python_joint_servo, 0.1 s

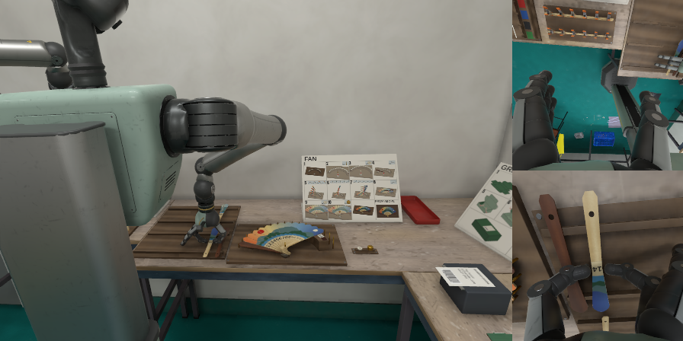R joints 79 24 -116 105 -61 -18 79, 410 -94 6, 1 1 -100, -1 100 1, 18, tips 0 -19 129, 23 102 129, 0 17 131, -23 102 129. L joints 161 55 -143 119 -84 35 -132, 418 360 415, -1 0 -100, 0 -100 0, 126, tips 0 76 145, 23 -74 147, 0 -74 147, -23 -74 147. Torso joints 824. Base. Camera -510 -392 632, 94 11 -33, 10 -99 -5
right.servo_j([1.372, 0.410, -2.031, 1.825, -1.072, -0.316, 1.371])
right.gripper.move(0.018)
right.move_thumb(0.000, -0.019, 0.129)
right.move_index(0.023, 0.102, 0.129)
right.move_middle(0.000, 0.017, 0.131)
right.move_ring(-0.023, 0.102, 0.129)
left.servo_j([2.806, 0.959, -2.499, 2.082, -1.460, 0.613, -2.298])
left.gripper.move(0.126)
left.move_thumb(0.000, 0.076, 0.145)
left.move_index(0.023, -0.074, 0.147)
left.move_middle(0.000, -0.074, 0.147)
left.move_ring(-0.023, -0.074, 0.147)
torso.move(0.824)
base.move(0.000, 0.000, 0.000)

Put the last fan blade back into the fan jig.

right.servo_j([1.372, 0.411, -2.031, 1.827, -1.071, -0.316, 1.371])
right.gripper.move(0.016)
right.move_thumb(0.000, -0.017, 0.129)
right.move_middle(0.000, 0.015, 0.131)
right.move_ring(-0.023, 0.102, 0.130)
